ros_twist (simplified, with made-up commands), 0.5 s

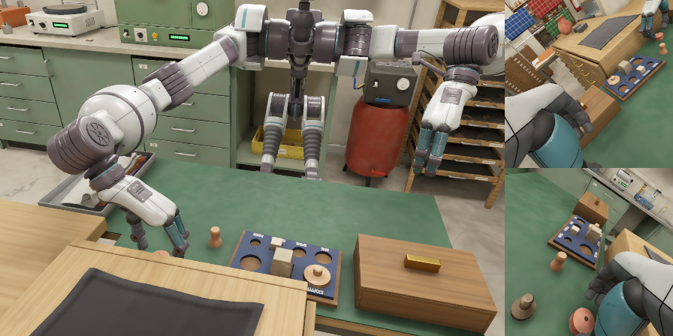R 998 -235 47, 0 0 -100, 21 98 0, 55, tips 21 20 153, 30 96 154, 6 96 154. L 771 305 188, 0 1 -100, -94 33 0, 49, tips 21 -23 153, 30 -93 155, 6 -93 155. Camera 1501 22 576, -84 -11 -53, -15 99 3

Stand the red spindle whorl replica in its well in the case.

right_twist: {linear: {x: 0.001, y: 0.000, z: -0.025}, angular: {x: 0.00, y: 0.00, z: 0.00}}
right_gripper: {position: 0.056}
right_thumb: {thumb_x: 0.000, thumb_y: 0.000, thumb_z: 0.000}
right_index: {index_x: 0.000, index_y: 0.000, index_z: 0.000}
right_middle: {middle_x: 0.000, middle_y: 0.000, middle_z: 0.000}
left_twist: {linear: {x: 0.000, y: 0.000, z: 0.000}, angular: {x: 0.00, y: 0.00, z: 0.00}}
left_gripper: {position: 0.050}
left_thumb: {thumb_x: 0.000, thumb_y: 0.000, thumb_z: 0.000}
left_index: {index_x: 0.000, index_y: 0.000, index_z: 0.000}
left_middle: {middle_x: 0.000, middle_y: 0.000, middle_z: 0.000}
